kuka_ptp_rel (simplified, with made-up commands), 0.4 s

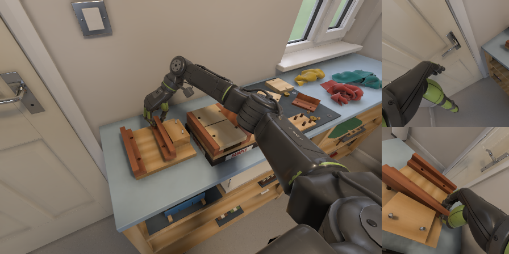R joints 76 27 -64 52 103 -78 -70, 608 -149 67, 7 3 -100, 4 100 3, 13, tips 16 33 124, 24 61 126, 7 61 125, -10 41 56, -22 42 51. L joints 109 65 -72 102 83 -93 36, 480 329 317, 0 0 -100, -100 0 0, 96, tips 15 12 123, 21 -106 124, 4 -106 125, -13 -107 122, -28 -104 102. Torso joints 339. Base. Camera 98 -36 513, 65 -33 -69, -45 -89 0

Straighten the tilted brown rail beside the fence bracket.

R: PTP_REL {A1 -0.45, A2 1.58, A3 0.35, A4 3.28, A5 -0.50, A6 1.42, A7 0.80}
R: GRIP(0.4)
R: SET_ring({ring_x 0.4, ring_y 1.7, ring_z -0.7})
